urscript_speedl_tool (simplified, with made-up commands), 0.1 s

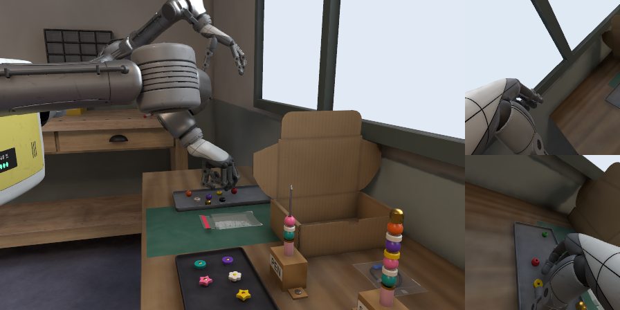R -35 303 873, 4 99 11, 95 0 -33, 12, tips 16 31 122, 18 70 123, 7 47 80, -11 43 72. L -33 -15 1138, 0 100 0, -100 0 -2, 104, tips 9 10 133, 25 -112 135, 6 -113 135, -11 -113 131. Camera 323, 0 23 97, 100 0 0

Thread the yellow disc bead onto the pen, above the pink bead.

right: speedl(in_tool([0.000, -0.002, 0.021, 0.00, 0.00, 0.00]), a=5)
right: rq_move(241)
right: set_thumb([0.003, 0.015, 0.000])
right: set_index([-0.001, -0.020, 0.000])
right: set_middle([0.000, 0.000, 0.000])
right: set_ring([0.000, 0.000, 0.000])
left: speedl(in_tool([0.000, 0.000, 0.000, 0.00, 0.00, 0.00]), a=5)
left: rq_move(0)
left: set_thumb([0.000, 0.000, 0.000])
left: set_index([0.000, 0.000, 0.000])
left: set_middle([0.000, 0.000, 0.000])
left: set_ring([0.000, 0.000, 0.000])
